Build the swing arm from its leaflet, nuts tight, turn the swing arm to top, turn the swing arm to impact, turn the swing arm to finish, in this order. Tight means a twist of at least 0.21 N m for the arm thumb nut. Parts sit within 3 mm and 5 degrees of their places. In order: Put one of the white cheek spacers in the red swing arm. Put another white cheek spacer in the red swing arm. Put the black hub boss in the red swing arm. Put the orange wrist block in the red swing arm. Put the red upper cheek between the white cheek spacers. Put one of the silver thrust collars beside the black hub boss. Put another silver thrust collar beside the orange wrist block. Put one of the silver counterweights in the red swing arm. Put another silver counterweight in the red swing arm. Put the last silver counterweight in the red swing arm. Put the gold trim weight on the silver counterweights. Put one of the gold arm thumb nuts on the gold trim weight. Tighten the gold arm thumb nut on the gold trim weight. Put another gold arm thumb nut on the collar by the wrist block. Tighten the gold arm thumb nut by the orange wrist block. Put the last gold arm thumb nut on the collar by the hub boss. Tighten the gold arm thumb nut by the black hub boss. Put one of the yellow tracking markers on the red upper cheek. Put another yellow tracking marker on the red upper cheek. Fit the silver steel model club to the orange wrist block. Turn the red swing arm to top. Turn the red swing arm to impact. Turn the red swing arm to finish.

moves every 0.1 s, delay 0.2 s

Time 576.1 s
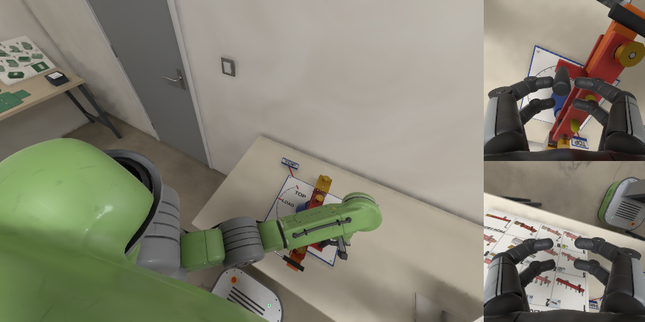C551 R665649194500600500403500522028t518478630i518522630m482522630r482478630e592597212 L574667297500600501402500517027t518521631i518478631m482479630r482521630e499608279

L483500493 B513489500
L482499493 B513489499
L482499493i500502500 B514489499
L483500493 B514490500
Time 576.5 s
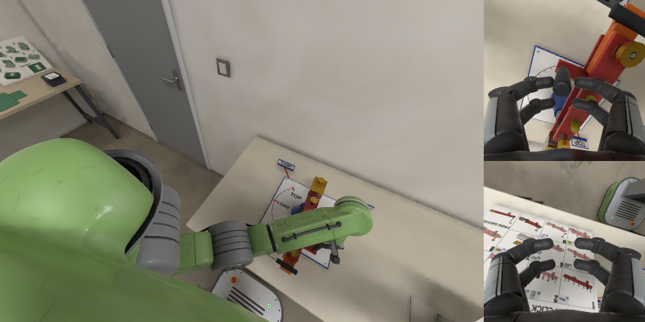C551 R665649194500600500403500522028t518478630i518522630m482522630r482478630e592597212 L568667294500600501402500518026t518521631i518479630m482479630r482521630e493609277

L483500494 B513490500
L484500495 B512490500
L484499495 B512491500
L485500494 B511492500
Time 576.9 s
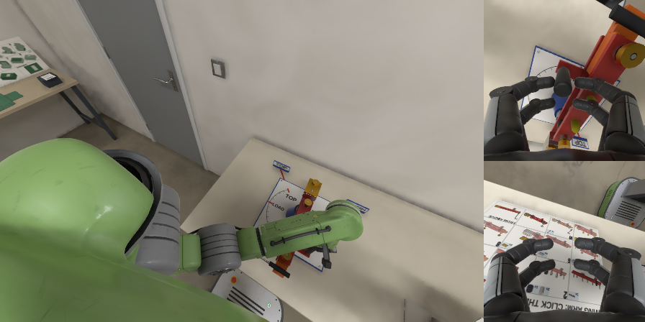C551 R665649194500600500403500522028t518478630i518522630m482522630r482478630e591597212 L562667292500600501402500517026t518521631i518479631m482479630r482521630e486610276

L487500495 B510492500
L488500496 B509493500
L490499496 B508494500
L491499497i500501499 B506495500
